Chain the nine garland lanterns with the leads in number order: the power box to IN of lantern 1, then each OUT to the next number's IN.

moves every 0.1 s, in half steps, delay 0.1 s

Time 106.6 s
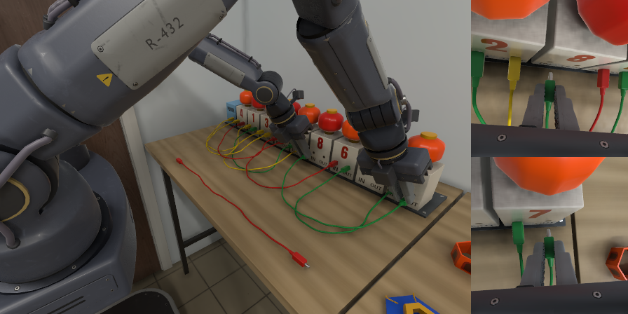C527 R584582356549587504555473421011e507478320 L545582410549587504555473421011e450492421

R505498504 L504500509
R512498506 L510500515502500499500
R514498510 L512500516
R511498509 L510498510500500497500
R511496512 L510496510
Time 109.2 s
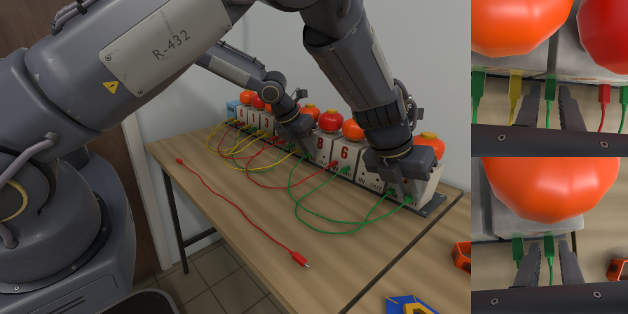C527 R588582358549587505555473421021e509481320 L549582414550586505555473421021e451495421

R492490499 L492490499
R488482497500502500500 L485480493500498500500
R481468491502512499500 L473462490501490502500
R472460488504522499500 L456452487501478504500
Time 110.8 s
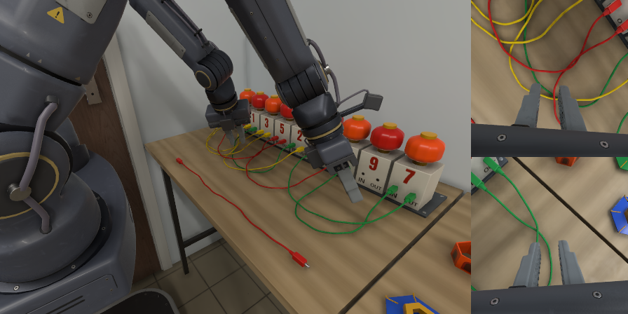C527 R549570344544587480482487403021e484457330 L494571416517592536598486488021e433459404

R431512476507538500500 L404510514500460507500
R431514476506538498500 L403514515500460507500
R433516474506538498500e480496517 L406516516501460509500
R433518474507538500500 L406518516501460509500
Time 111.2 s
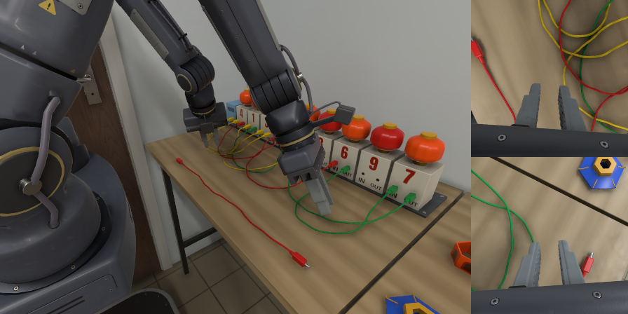C527 R535573339539588473456492411021e478454334 L474574419502592539598491516021e429455402

R436524472507538500500 L408520516501460509500
R441528473507538500500 L412524518499460508500
R455530475507538500500 L427528518499460508500
R470530479507536500500 L444528515500462507500
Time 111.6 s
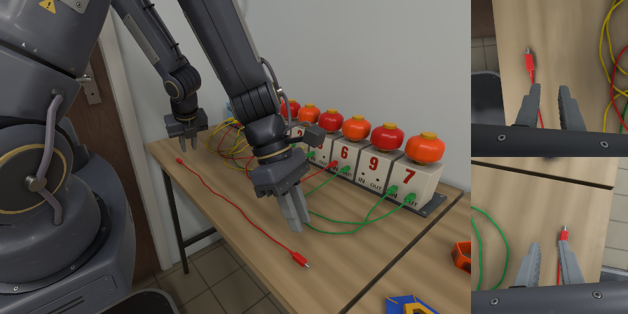C527 R522579333530590468431497428021e475455339 L454579423483592536588498547021e429455403

R487524485506528498500 L465522510502470506500
R493516490504520499500 L480516507501480504500
R497506495503510500500 L492508503500490503500
hold
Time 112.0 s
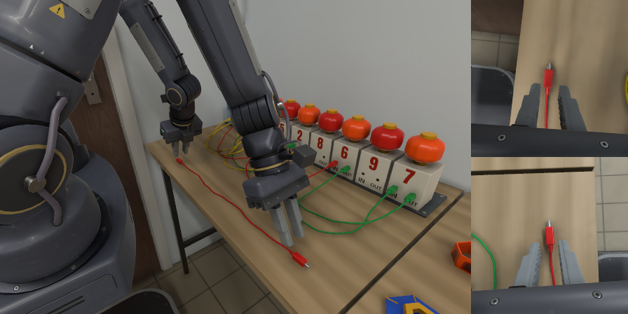C527 R520583331525591466421500439021e477457341 L449583424474591533580500560021e432458404

R500498500
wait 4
R499500498 L500498500
hold
hold
R500498500
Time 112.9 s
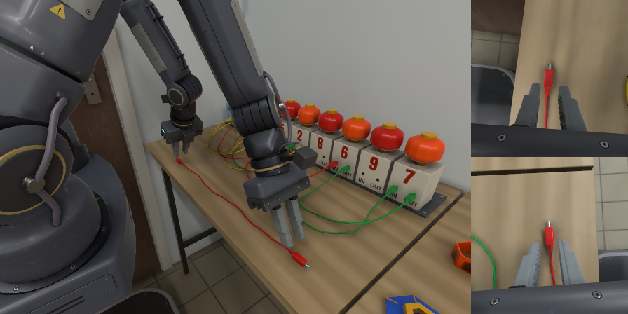C527 R521583331525591466421500439021e477457341 L450583424474591533580500560021e432458405

hold
R502508496500502500500 L495510503502498499500
R505526487500506500500 L487528509502496499500
R508536484 L483538514e525526511
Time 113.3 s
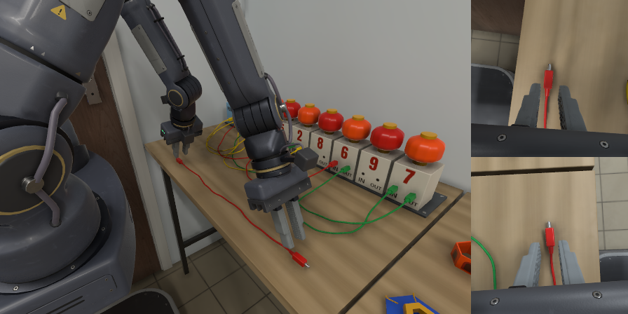C527 R521585330525591466420499441021e479459343 L449586425474591534579500562021e434460404

R507534485502504499500 L485534513500498500500
R503522490502502499479 L490522507500500500479
R501510494 L494512502500500500500
R500502497
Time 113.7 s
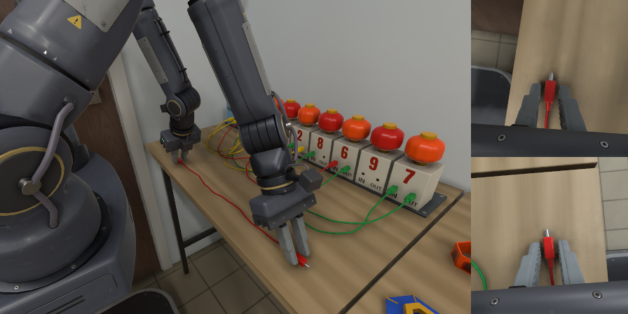C527 R523591327524591466418500442021e482464346 L447591427474591533578500562020e437463406

L498500501
hold
hold
R498486501 L499486498
R498464501499498498500 L499462498
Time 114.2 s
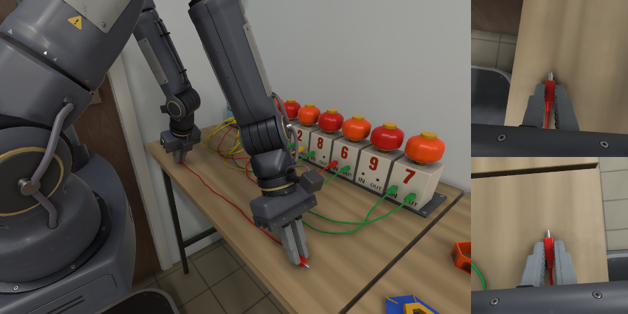C527 R523591327524591466419500442011e482464346 L447591428474591533578500562011e438464406

R497438502499492498500 L504438492500508497500
R498420504497482500500e467440433 L513420481499518496500
R504420512496472501500e469444429 L534418468500530493500
R512432523496466501500e473460445 L557432462499536491500
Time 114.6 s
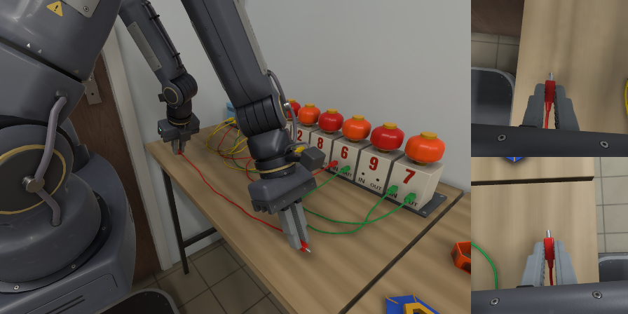C527 R523578328528590467424500435011e475452334 L449578425479591535583498555011e425453404

R524452537496462501500 L579452466497538490500
R538472547496462501500 L596472473497540490500
R547486552496462501500 L607486478499540488500
R552494556497462500500 L613494479499540488500
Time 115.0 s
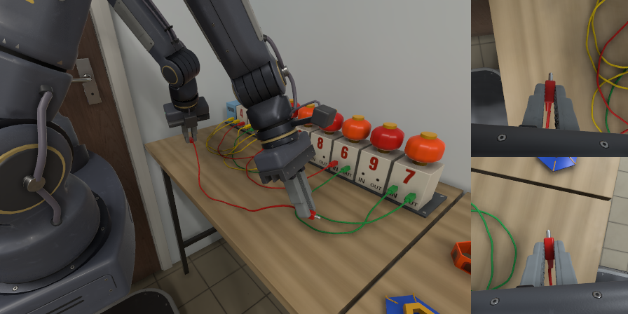C527 R529569336535590473444497417011e474450330 L466569419496593537595492530011e424452402

R552498556498462501500 L614498480499540488500
R553500558498460501500 L615500482499540488500
R552498556497462500500 L610500483497540490500e535532514
R550498556497462500500 L609498481497540490500e534534520
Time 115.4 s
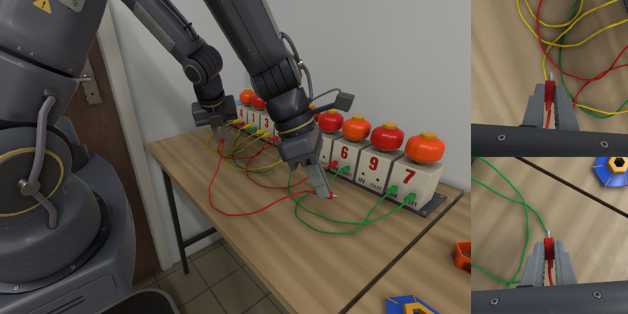C527 R540569348541589481469494405011e480454331 L490569415513593536599485502011e431457403

R551498557496462501500 L613498483498540487500
R552498556497462500500 L613498483498540487500
R551500557497462500500 L612500481499540488500
R550500556497462500500 L609500481499540488500
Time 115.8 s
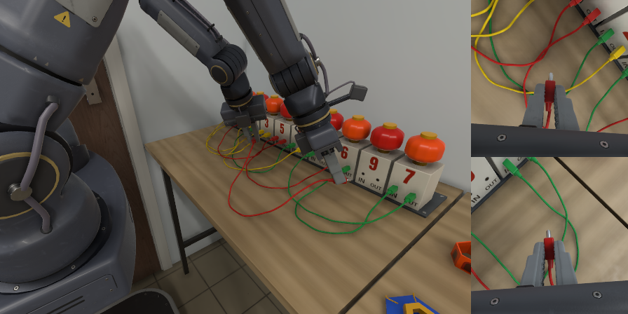C527 R551569360544589491496492400011e486459331 L514569411529591528594478474011e439465406

R548506554496462501500 L608506479499540488500
R547514552497460500500 L604516477498540487500
R538526547497462500500 L593528475497540490500
R533538543497460500500 L586538476497540490500
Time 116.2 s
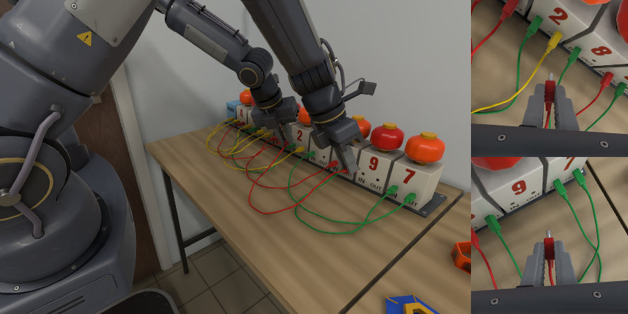C527 R560571370545589499520489403011e493464331 L534571407541589519583472452011e445475409

R528544536497460500500 L570544482498540487500
R521542527497462500500 L548544488498540487500
R512530516497468500500 L527534493497534490500
R507520510497476500500 L513524498498526494500
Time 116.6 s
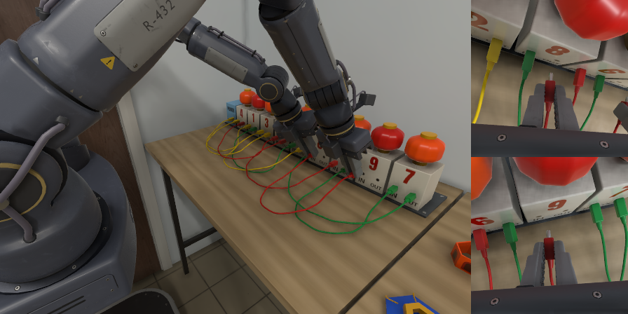C527 R567580378543590510549486414011e502475330 L550580403552585502561465429011e452493417

R502510503500484500500 L503512500499516496500
hold
L497498500
hold
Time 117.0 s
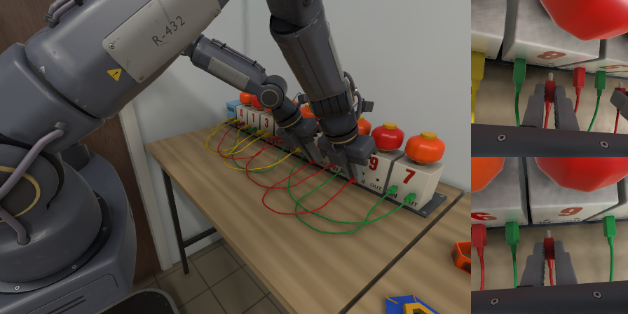C527 R568583379542590514557486419011e504476328 L551583403554584497553463424011e452495420

hold
R498498501
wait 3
R505498504 L502500503
R511498509500500497500 L509500509498502501500
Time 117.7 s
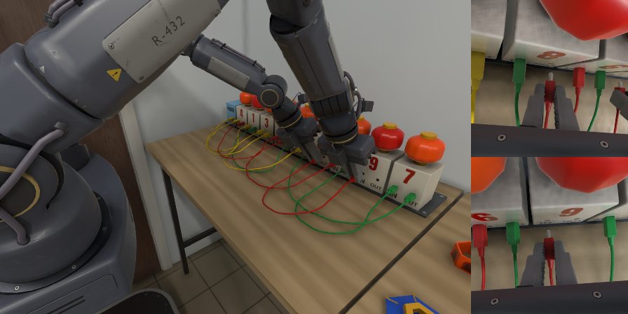C527 R568582379542590514557486419011e504476328 L551583403554584497553463424011e452495420

R513498511 L511500512
R511496509 L509498513
R511496509 L510496510
R515496511 L514496512
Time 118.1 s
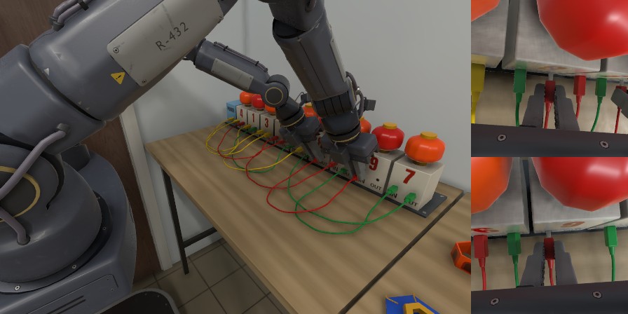C527 R571582381543589514556486419011e505478329 L553583405553584495553463424011e452499421

R520496515 L517496517
R522494517 L520496520
R519494513
L514496517
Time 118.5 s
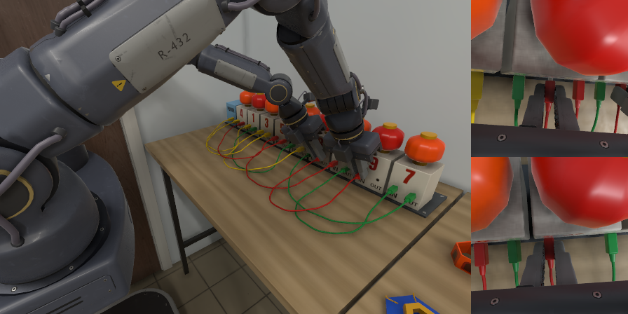C527 R572582382541590513556486419011e506481329 L555583406552585494552463423011e453502421

L510496515
hold
L509496513
R504496502 L501498504e496496505
R495498496 L490500497
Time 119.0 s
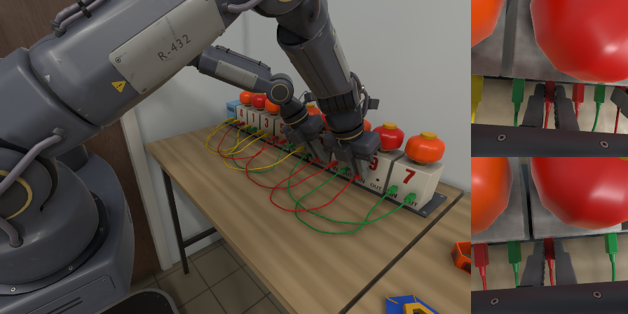C527 R572582382541590513556486419011e506481330 L555583406552585494553463424011e453503421

R492498496 L489500495
R492498496
hold
hold
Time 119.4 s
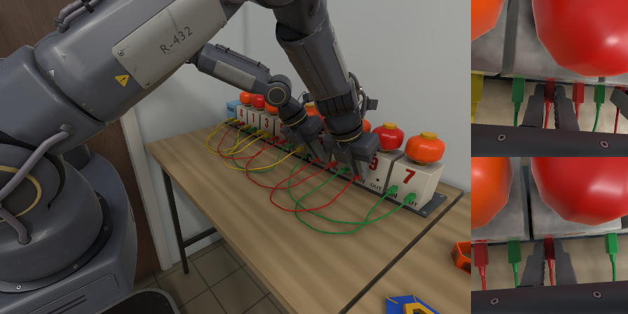C527 R572583382543589515556486419011e505479330 L555583406554584495552462424011e453501422

R496496498500500500510 L492498499500500503510
R497496500 L494498499
hold
hold
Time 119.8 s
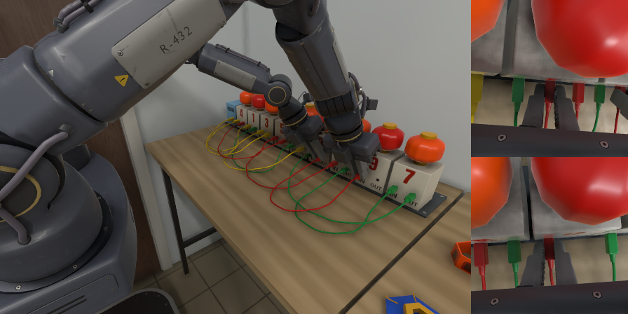C527 R572583382543589515556486419011e505479330 L555583406554584495553462424011e453501422

hold
R494494499 L494496499
R490486497 L490486497
R483472490 L481470494
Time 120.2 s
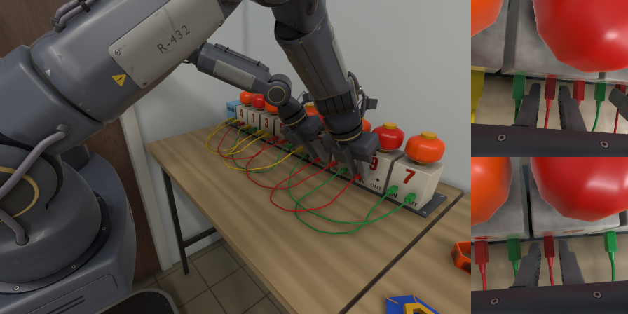C527 R571581381543589515556486419021e505478329 L554582406553585495553463424021e452500422

R469446480e482458471 L465446486
R456424470 L449426477
R451412459 L440412474
R452412453 L439412473
